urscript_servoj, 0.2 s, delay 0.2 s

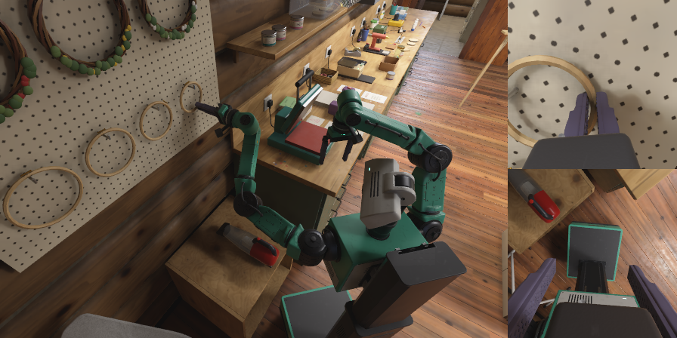R joints 156 4 -98 68 153 -110 72, 329 36 675, 0 0 -100, 0 -100 0, 80. L joints 92 46 -59 70 1 -71 -11, 636 485 767, 69 73 0, 27 -26 -93, 9. Torso joints 633. Camera -303 459 1320, 70 -14 -70, -20 -98 0
servoj([2.7157, 0.0733, -1.7089, 1.1910, 2.6783, -1.9216, 1.2480]) # right
rq_move(0) # right
servoj([1.6111, 0.8020, -1.0230, 1.2236, 0.0193, -1.2472, -0.1986]) # left
rq_move(227) # left
set_torso([0.633])

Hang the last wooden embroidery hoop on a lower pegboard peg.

servoj([2.7152, 0.0726, -1.7089, 1.1901, 2.6780, -1.9218, 1.2479]) # right
servoj([1.6104, 0.8024, -1.0224, 1.2228, 0.0207, -1.2473, -0.1991]) # left
rq_move(116) # left
